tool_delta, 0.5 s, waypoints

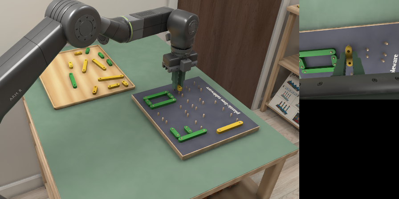R 119 600 915, 0 100 0, 88 0 47, 13. Base. Camera 654, 2 59 81, 100 -3 0

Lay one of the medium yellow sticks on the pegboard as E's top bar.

R501500508500500499487 B500500500
